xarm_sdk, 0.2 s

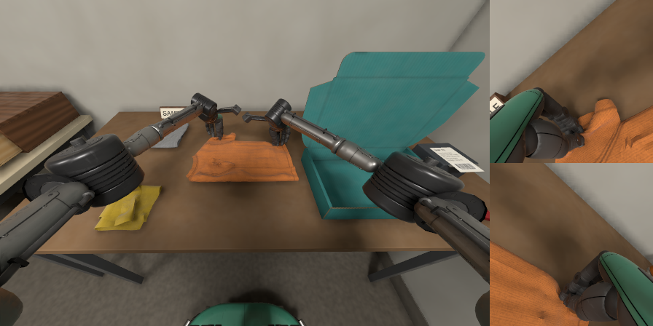R 708 -131 16, -3 -12 -99, 98 -22 0, 0, tips 14 47 123, 22 49 125, 6 48 126, -13 47 122, -28 49 109. L 759 112 18, 0 0 -100, -100 0 0, 0, tips 18 -40 126, 23 -53 126, 8 -50 127, -13 -47 122, -28 -49 109. Base. Head 0 35. Camera 163 0 452, 70 0 -71, 0 -100 0
right.set_servo_cartesian([708.3, -130.7, 16.2, 179.9, 7.3, 77.4])
right.set_gripper_position(0)
right.move_thumb(14.4, 47.4, 123.1)
right.move_index(22.5, 48.7, 125.2)
right.move_middle(6.0, 47.7, 126.0)
right.move_ring(-12.6, 47.4, 122.1)
right.move_little(-27.7, 48.9, 108.7)
left.set_servo_cartesian([758.6, 112.3, 18.2, 179.9, 0.1, -90.2])
left.set_gripper_position(0)
left.move_thumb(18.1, -39.7, 125.8)
left.move_index(23.2, -52.8, 126.4)
left.move_middle(8.5, -50.4, 126.9)
left.move_ring(-12.6, -46.8, 121.8)
left.move_little(-28.0, -49.4, 109.1)
base.move(0.0, 0.0, 0.0)
head.move(-0.1, 35.4)

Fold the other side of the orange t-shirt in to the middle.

right.set_servo_cartesian([708.3, -130.8, 20.7, 179.3, 7.2, 77.3])
right.move_thumb(19.2, 73.7, 109.4)
right.move_index(18.6, 32.0, 117.3)
right.move_middle(5.1, 38.2, 120.8)
right.move_ring(-12.6, 47.7, 122.1)
right.move_little(-28.0, 49.5, 109.6)
left.set_servo_cartesian([757.6, 112.9, 27.0, 180.8, 0.1, -90.2])
left.move_thumb(18.6, -75.4, 108.1)
left.move_index(19.4, -33.4, 117.3)
left.move_middle(5.0, -37.9, 120.1)
left.move_ring(-12.6, -47.5, 121.7)
left.move_little(-27.9, -50.1, 109.1)
base.move(0.0, 0.2, 0.0)
